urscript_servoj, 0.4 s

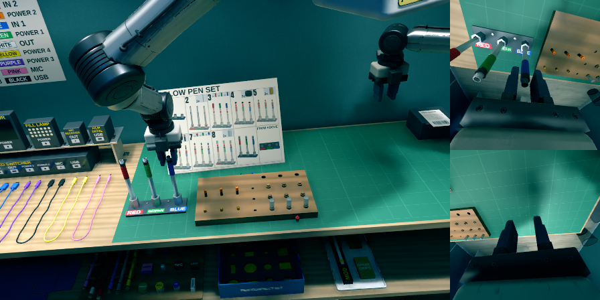R joints -25 32 -19 125 18 -89 55, 210 -260 249, 0 0 -100, -39 -92 0, 32. L joints 28 56 -71 86 56 -54 7, 382 406 184, 0 0 -100, -47 -88 0, 24. Torso joints 703. Base. Camera -465 608 770, 75 -34 -56, -47 -88 -9
servoj([-0.4432, 0.5512, -0.3249, 2.1835, 0.3165, -1.5582, 0.9518]) # right
rq_move(167) # right
servoj([0.4854, 0.9809, -1.2430, 1.4942, 0.9853, -0.9492, 0.1170]) # left
rq_move(189) # left
set_torso([0.703])
set_base([0.000, 0.000, 0.0000])

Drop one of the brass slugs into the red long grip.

servoj([0.4940, 1.0251, -1.2314, 1.5775, 0.9862, -0.9889, 0.1475]) # left
